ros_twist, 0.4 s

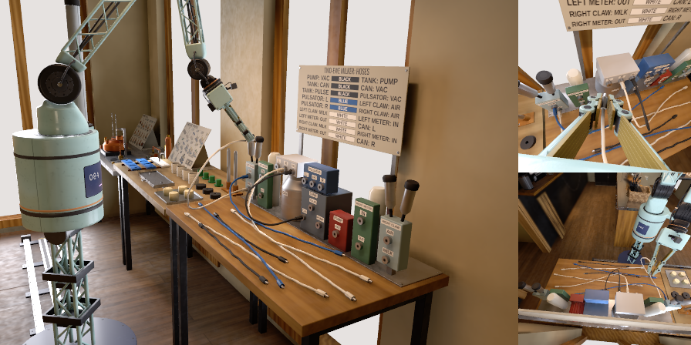R 670 308 355, 59 12 -80, 23 -97 2, 14. Base. Camera 947 -1480 639, -12 96 -24, 99 13 2

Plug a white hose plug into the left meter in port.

twist: {linear: {x: -0.033, y: 0.061, z: -0.207}, angular: {x: 0.06, y: -0.17, z: 0.49}}
gripper: {position: 0.000}
cmd_vel: {linear: {x: 0.000, y: 0.000}, angular: {z: 0.000}}
